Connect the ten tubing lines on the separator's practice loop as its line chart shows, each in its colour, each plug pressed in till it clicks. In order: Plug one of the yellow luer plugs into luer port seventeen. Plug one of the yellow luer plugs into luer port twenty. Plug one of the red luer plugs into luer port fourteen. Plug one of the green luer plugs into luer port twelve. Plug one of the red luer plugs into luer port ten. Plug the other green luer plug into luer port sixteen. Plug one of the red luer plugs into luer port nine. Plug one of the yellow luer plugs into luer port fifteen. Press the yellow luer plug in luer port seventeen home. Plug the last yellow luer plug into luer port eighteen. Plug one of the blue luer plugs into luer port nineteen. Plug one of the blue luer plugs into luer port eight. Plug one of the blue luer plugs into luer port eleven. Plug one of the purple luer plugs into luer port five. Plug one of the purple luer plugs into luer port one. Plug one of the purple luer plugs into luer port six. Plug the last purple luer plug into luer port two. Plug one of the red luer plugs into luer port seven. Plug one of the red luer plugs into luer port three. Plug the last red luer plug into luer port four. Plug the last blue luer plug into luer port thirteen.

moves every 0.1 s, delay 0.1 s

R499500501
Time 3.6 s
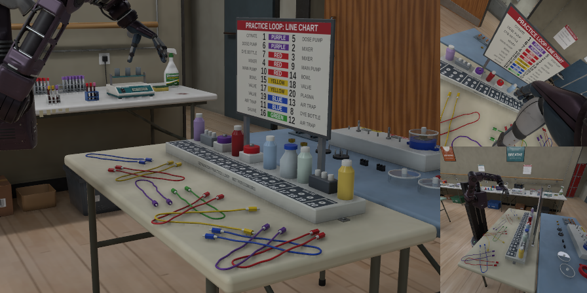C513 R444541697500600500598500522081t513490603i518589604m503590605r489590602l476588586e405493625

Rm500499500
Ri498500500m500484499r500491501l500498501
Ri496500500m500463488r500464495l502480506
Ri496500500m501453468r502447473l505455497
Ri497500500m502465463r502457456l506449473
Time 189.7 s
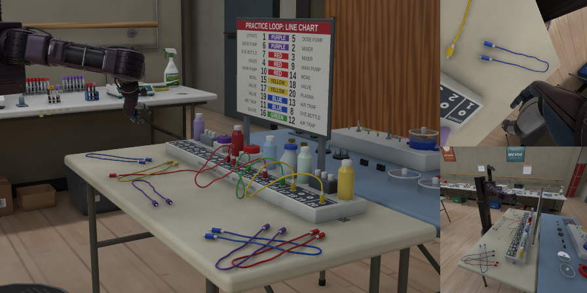C513 R428600784557550565433574501014t513521604i513558605m505537562r491534555l482532550e430545695

R453516520513511525500
R455516517511510523500
R459516514509508521500
R472512509507505514500
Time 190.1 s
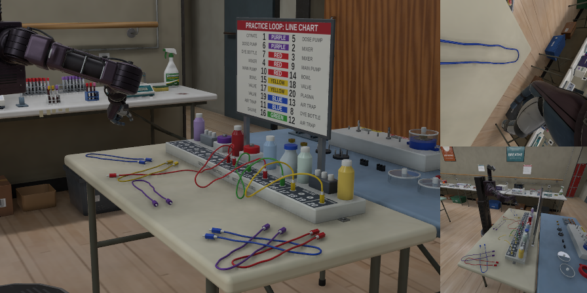C513 R410606792549557566414546524014t513521604i513558605m505537562r492534555l482532550e427557698

R484507505504503508500
R493502502
Re501498500
R499500500
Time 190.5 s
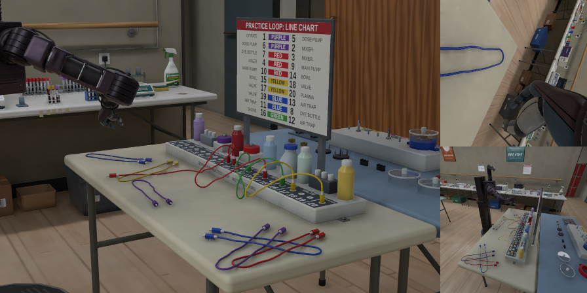C513 R402609795544560567410532531014t513521604i513558605m505537562r492534555l482532550e424563698

hold
hold
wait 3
R499501501
hold
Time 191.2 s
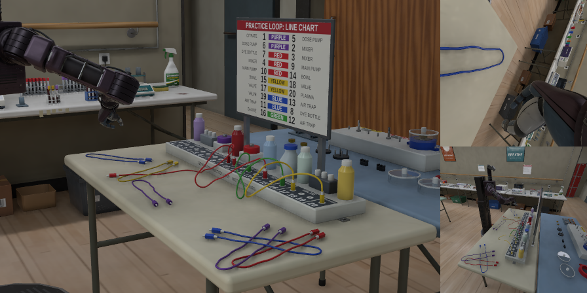C513 R402610795544560567410532531014t513521604i513558605m505537562r492534555l482532550e425563699

R499500500
hold
hold
B500498500
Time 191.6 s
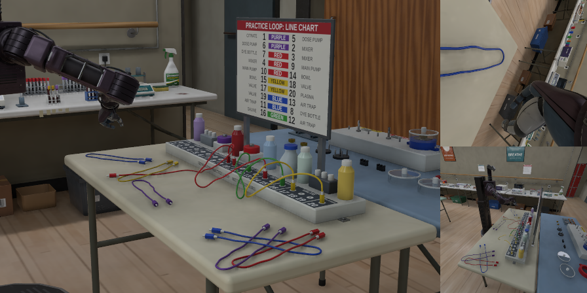C513 R402610795544560567410532531014t513521604i513558605m505537562r492534555l482532550e425563699

B501492500
B501483500
B502474500
B503466500
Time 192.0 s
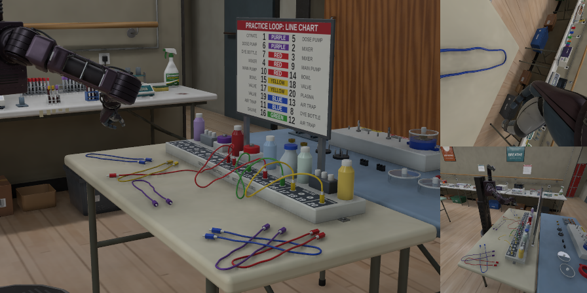C513 R405610792545560567411532531014t513521604i513558605m505537562r492534555l482532550e427563696

B504458500
B504451500
B504445500
B505441500
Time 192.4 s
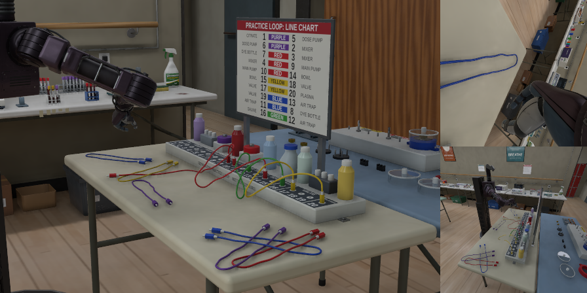C513 R419610780544560567410532531014t513521604i513558605m505537562r492534555l482532550e440563685

B505437500
B505435500
B505435500
B505435500
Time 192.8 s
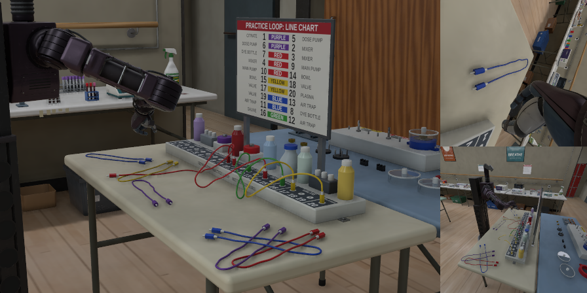C513 R439610762544560567410532531014t513521604i513558605m505537562r492534555l482532550e459563669

B505436500
B505439500
B505444500
B504449500
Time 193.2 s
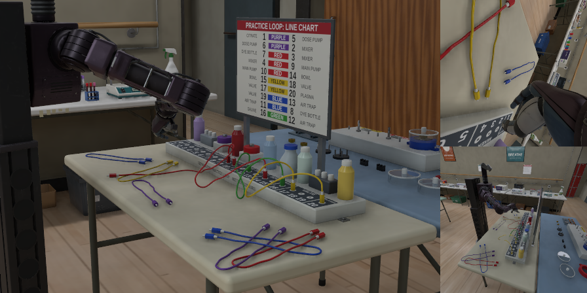C513 R459610745544560567410532531014t513521604i513558605m505537562r492534555l482532550e479563651

B504456500
B503463500
B502472500
B501480500
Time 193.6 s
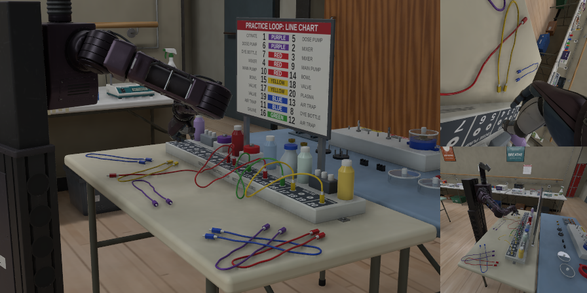C513 R472610734544560567410532531014t513521604i513558605m505537562r492534555l482532550e493563639

B501489500
hold
hold
hold
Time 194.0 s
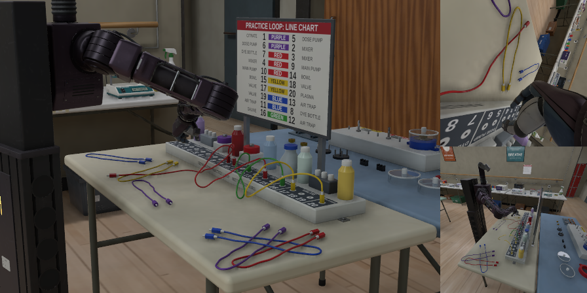C513 R475610731544560567410532531014t513521604i513558605m505537562r492534555l482532550e497563635

hold
hold
R494501502500500501500
R487503505501501503500
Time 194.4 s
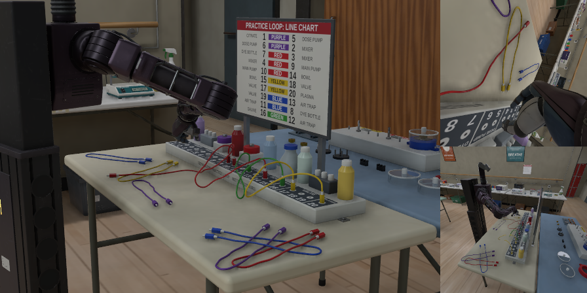C513 R475610731544560567410532531014t513521604i513558605m505537562r492534555l482532550e497563635

R477508509504503511500
R469514512507505520500
R464519514508507526500
R466522514508507526500e480530504
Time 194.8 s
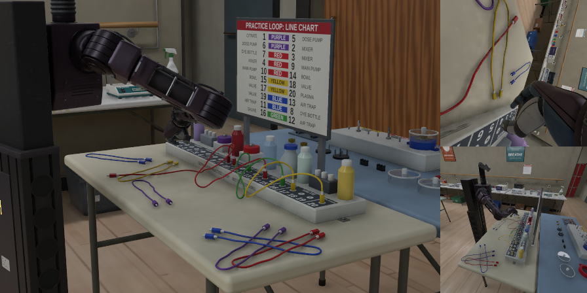C513 R465614735536563569408513537014t513521604i513558605m505537562r492534555l482532550e494569636

R477526512505505518500e485521506
R489528509503502510500e490512509
R496521506e495505507
R499512503501500501500e498501504
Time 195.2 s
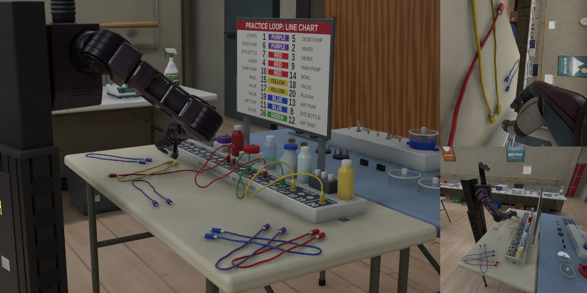C513 R457624739525566571410490542014t513521604i513558605m505537562r492534555l482532550e487578639

Re500500502
hold
hold
hold
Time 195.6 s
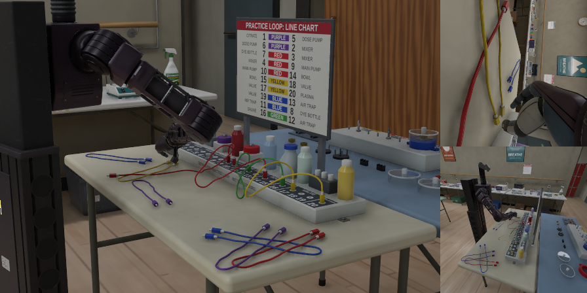C513 R457626740525566571410489542014t513521604i513558605m505537562r492534555l482532550e487579640

hold
R501501504
R504503508
R507507513
R508510514501501499500
R506514511
